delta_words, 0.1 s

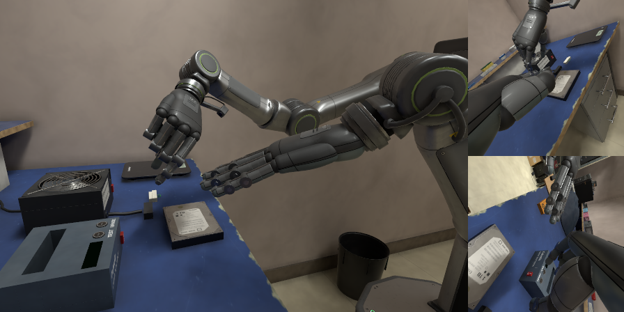R -141 160 471, -54 82 -21, 36 0 -93, 46, tips 18 12 148, 18 99 149, 7 52 89, -12 48 79, -26 47 71. L 83 191 371, -13 99 11, 95 16 -29, 53, tips 68 -109 82, 41 -173 112, 7 -187 116, -27 -175 112, -58 -146 99. Camera 1049, 1 27 96, 100 -2 0

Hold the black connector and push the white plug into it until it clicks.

R down 26 tipaway 0t499500500i500500500m500500500r500500500l501500499 L down 26 close 1t497500499i500499499m500500500r500500499l500500499
